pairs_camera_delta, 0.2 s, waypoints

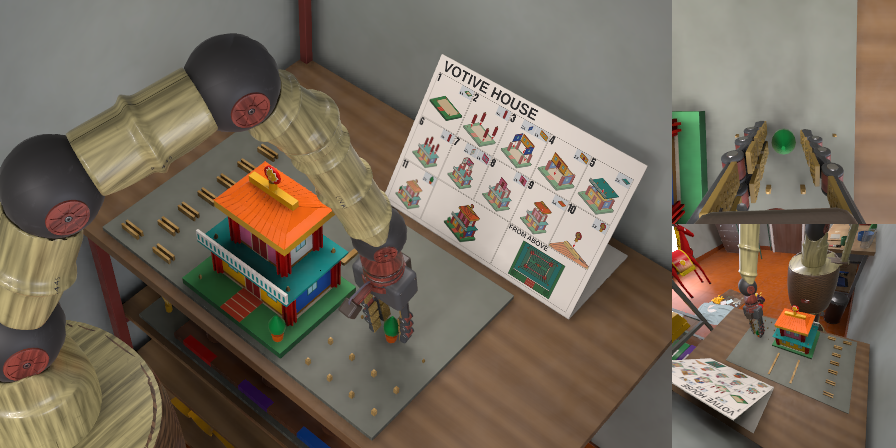R 93 166 1736, 11 55 82, 76 48 -43, 41. Base. Camera 1461, 0 -66 -75

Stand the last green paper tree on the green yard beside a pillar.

position x=-1 y=+1 z=+2 rotation rx=+0.0 ry=+0.1 rz=-0.1 grip=-16 | base forward=+0 left=+0 turn_left=+0.0
